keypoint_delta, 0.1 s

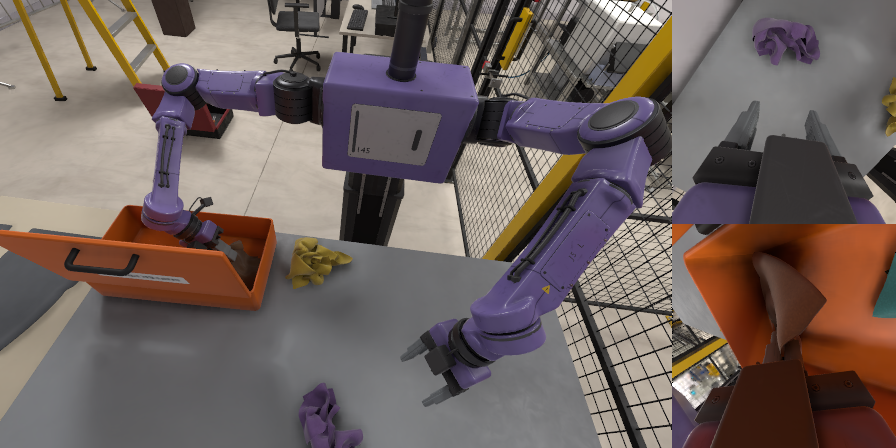R -258 725 453, 56 83 -5, -83 56 7, 7. L 178 594 128, -35 93 -14, -37 0 93, 67. Base. Camera 1657, 4 78 62, 100 -4 0

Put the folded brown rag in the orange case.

R484518502493505499500500499 L500500500500500500500500500
